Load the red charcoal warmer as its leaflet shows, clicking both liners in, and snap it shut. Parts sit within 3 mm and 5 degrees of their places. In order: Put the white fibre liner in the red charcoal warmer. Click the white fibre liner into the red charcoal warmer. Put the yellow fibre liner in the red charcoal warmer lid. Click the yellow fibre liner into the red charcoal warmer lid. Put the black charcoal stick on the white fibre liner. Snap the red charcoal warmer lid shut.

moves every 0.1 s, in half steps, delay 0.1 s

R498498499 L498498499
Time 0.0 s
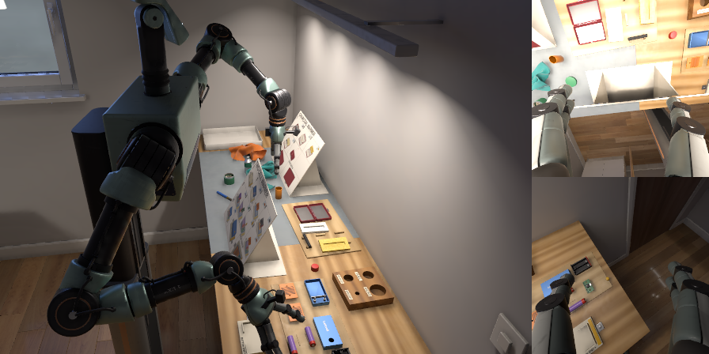C529 R516709425564573476465500406126t500425646i512574647m488574647e404668410 L511684607500600500500500400126t500575645i512426647m488426647e456585647

R498492499 L498492499e499492502
R498480499e500480500 L497478498e499484502
R497464501e500466500 L497464498e499470502
R496456499e500458500 L496458499e499462502
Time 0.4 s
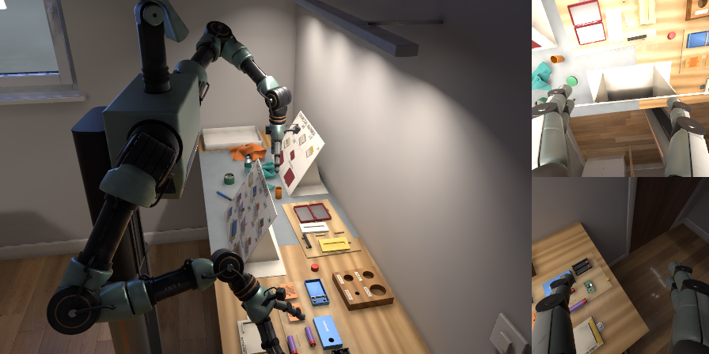C529 R516706425564573476465500406126t500425646i512574647m488574647e404667410 L511681607500600500500500400126t500575645i512426647m488426647e456583647

R497462498e498460503 L496462499e502460501
R498474499e499474504 L497472501e503470499
hold
hold
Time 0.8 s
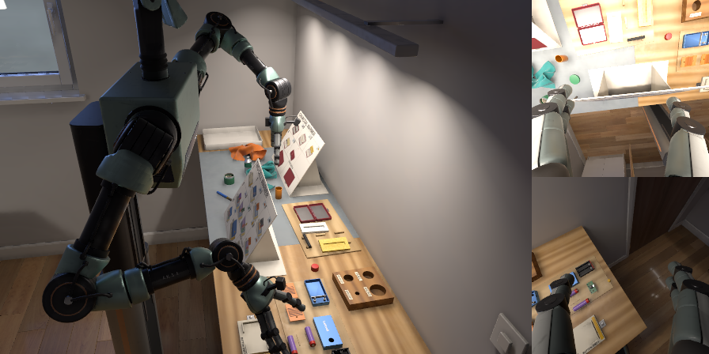C529 R516700425564573476465500406126t500425646i512574647m488574647e404659411 L511675607500600500500500400126t500575645i512426647m488426647e456575647

hold
L498498499
hold
B500501502
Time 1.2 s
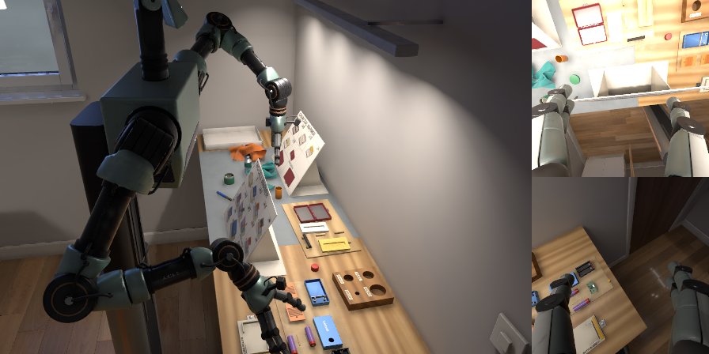C529 R516700425564573476465500406126t500425646i512574647m488574647e404659410 L511675607500600500500500400126t500575645i512426647m488426647e456575647

B502503507
B504507515
B507512524
B509517532
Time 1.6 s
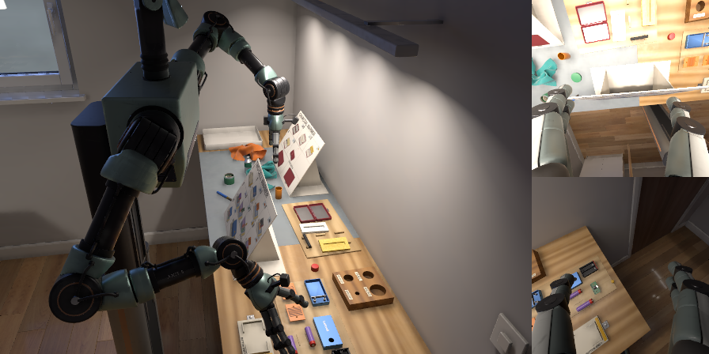C529 R521700431565573479469501405126t500425646i512574647m488574647e410659413 L508674612500600500504500400126t500575645i512426647m488426647e452575651

B511521540
B512525547
B514528555
B515531560
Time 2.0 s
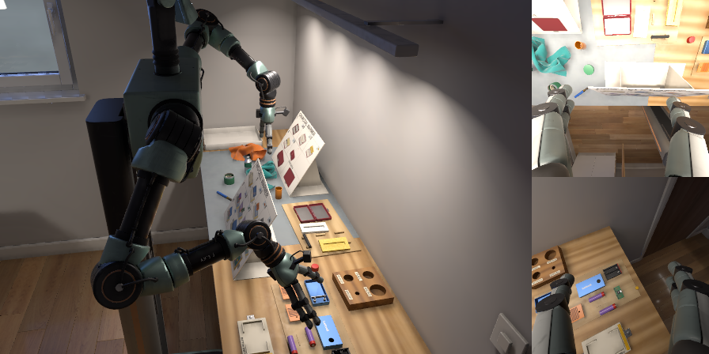C529 R534700452567573487480500402126t500425646i512574647m488574647e423659419 L501675632500600500515500401126t500575645i512426647m488426647e442575661

B516534567
B517537572
B518538575
B519540578
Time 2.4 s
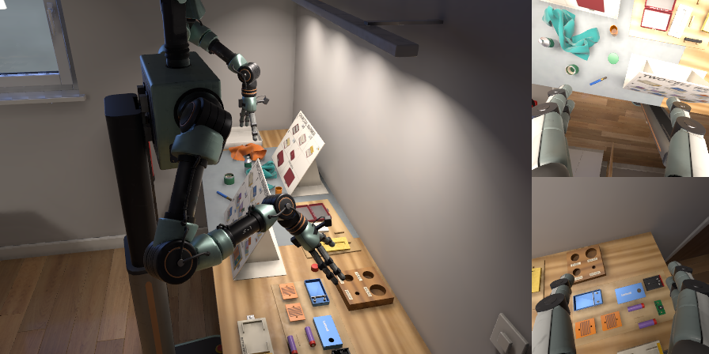C529 R553700498568573503504500400126t500425646i512574647m488574647e454659442 L479675665500600500538500407126t500575645i512426647m488426647e412575681

B520542581
B520543584
B520543585
B520543584
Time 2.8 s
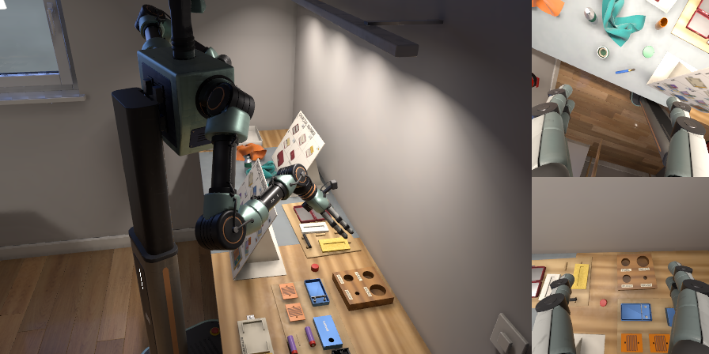C529 R560700543566573517525500403126t500425646i512574647m488574647e473659463 L452675690500600500557500418126t500575645i512426647m488426647e388576690

B520541580
B519541580
B519540578
B518537573
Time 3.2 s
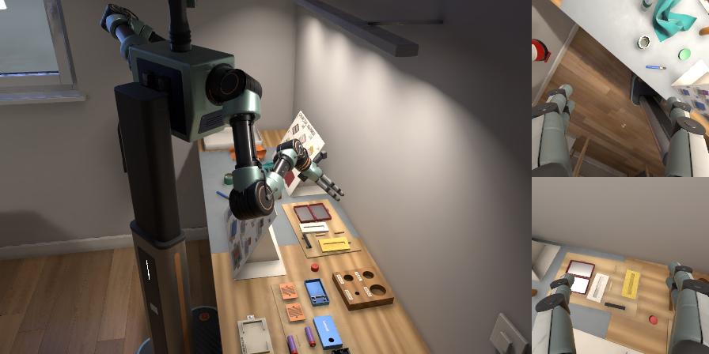C529 R555700600559573534550500413126t500425646i512574647m488574647e494659505 L411675713500600500577500436126t500575645i512426647m488426647e345576695

B517535569
B515532563
B514529556
B513526552
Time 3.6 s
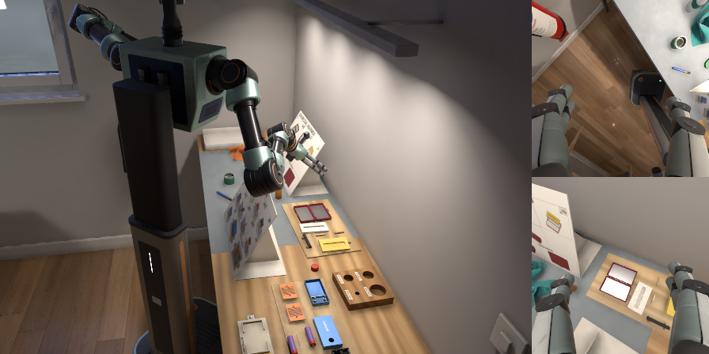C529 R543700635552573544564500423126t500425646i512574647m488574647e500659527 L383675722500600500587500450126t500575645i512426647m488426647e323576693

B512522544
B510518536
B507514528
B505510519
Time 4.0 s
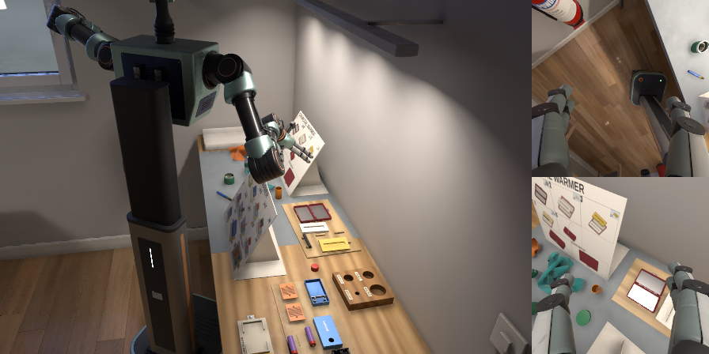C529 R531700659547573550573500432126t500425646i512574647m488574647e502659548 L361675724500600500592500461126t500575645i512426647m488426647e305576689

B503505510
hold
hold
hold
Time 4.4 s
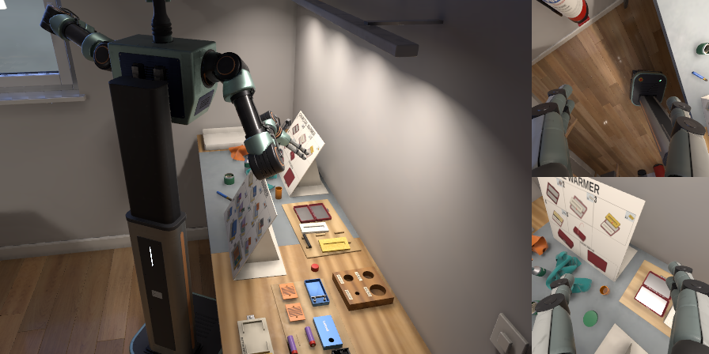C529 R528700663545573551575500434126t500425646i512574647m488574647e502659554 L357675724500600500593500464126t500575645i512426647m488426647e300576687

hold
hold
hold
hold
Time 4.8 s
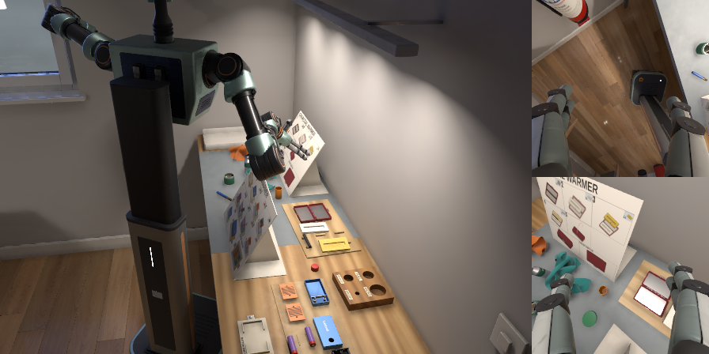C529 R529700663545573551575500434126t500425646i512574647m488574647e502659554 L357675724500600500593500464126t500575645i512426647m488426647e300575687

hold
hold
R505506489496498499500t500503500i500497500m500497500
R509516482492494498500t500505500i500495500m500495500
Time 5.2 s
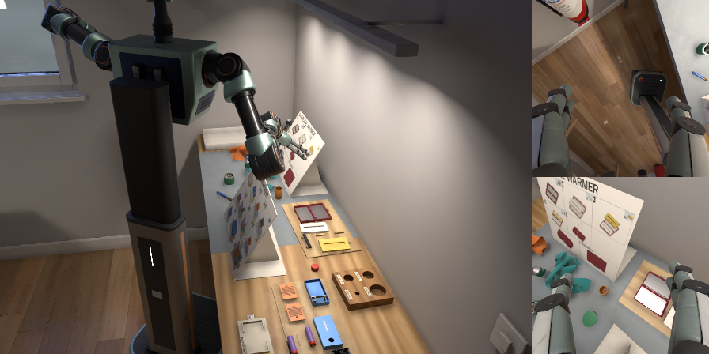C529 R529700663545573551575500434126t500425646i512574647m488574647e502659554 L357675724500600500593500464126t500575645i512426647m488426647e300575687

R513528472486490499500
R515538463480488499500t500507502i500495501m500495501
R522546454474484498500t500501500i500499500m500499500
R525552448472482497500t500508502i500494502m500494502
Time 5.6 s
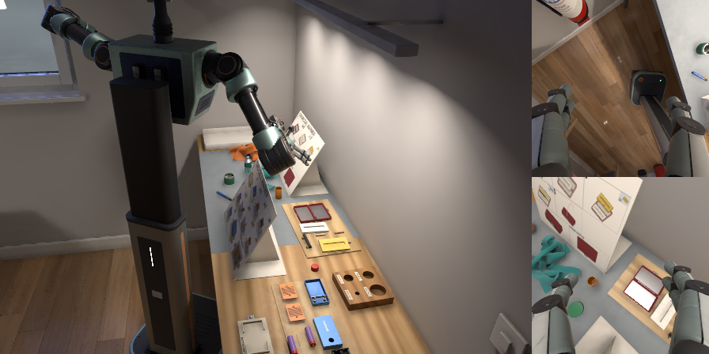C529 R532707657542579545580491441119t500432646i512568647m488568647e510653552 L357675724500600500593500464126t500575645i512426647m488426647e300575687

R525556446469480499500t500498499i500501499m500501499
R523556446471480499500
R523556446471478501500
R526556445471478501500
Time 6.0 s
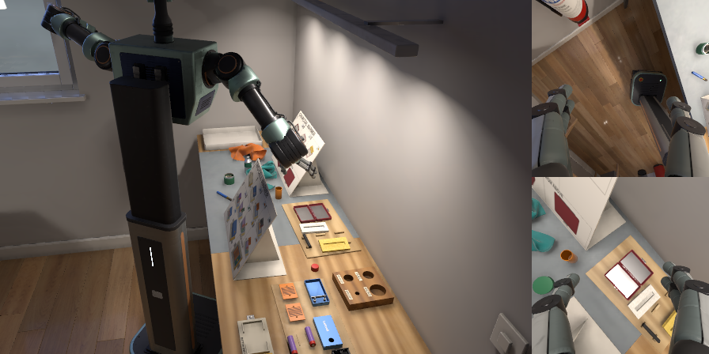C529 R537719645537587533588479457118t500432646i512567647m488567647e518645551 L357675724500600500593500464126t500575645i512426647m488426647e300575687

R525554446472478504500
R525554448474478506500
R525556446473476508500
R525554448475476510500
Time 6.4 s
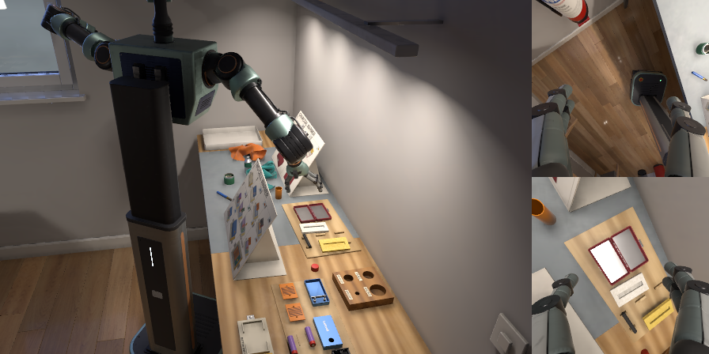C529 R543732634530593520594475477121t500431646i512568646m488568646e522642551 L357675724500600500593500464126t500575645i512426647m488426647e300575687

R522552450478478513500
R522552450480476516500
R524550452483476519500
R523544456485478519500
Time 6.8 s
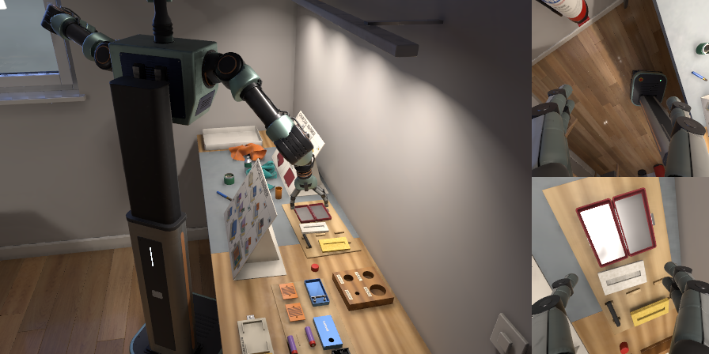C529 R548744623517598509599483498121t500431646i512568646m488568646e522643553 L357675724500600500593500464126t500575645i512426647m488426647e300575687

R520540462488480518500
R514534466490484516500
R510524476493488513500
R506514485496492509500
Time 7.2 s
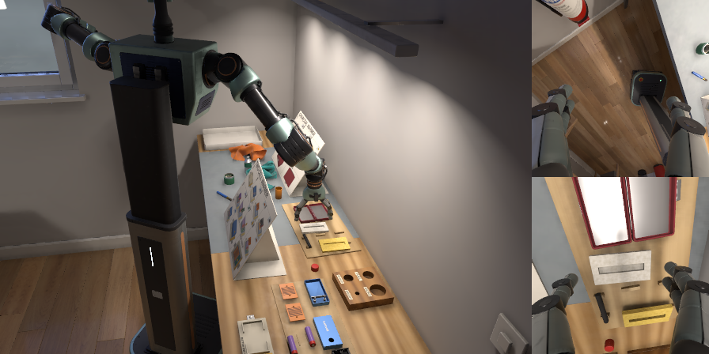C529 R551752615503600501599496512121t500431646i512568646m488568646e522646556 L357675724500600500593500464126t500575645i512426647m488426647e300575687

R502506490
hold
R499498498
hold
hold
